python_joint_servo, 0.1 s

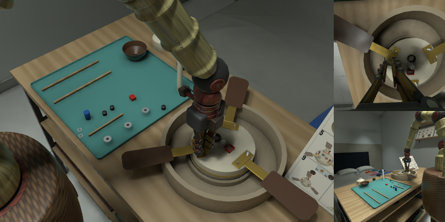R joints 17 19 36 94 0 31 68, 541 -158 101, 0 0 -100, 100 8 0, 13. Torso joints 254. Base. Camera 135 -542 868, 40 54 -74, 79 -61 -1
arm.servo_j([0.303, 0.327, 0.629, 1.635, 0.008, 0.548, 1.181])
arm.gripper.move(0.013)
torso.move(0.254)
base.move(0.000, 0.000, 0.000)

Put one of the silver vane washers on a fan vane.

arm.servo_j([0.304, 0.338, 0.635, 1.630, 0.008, 0.535, 1.181])
arm.gripper.move(0.000)
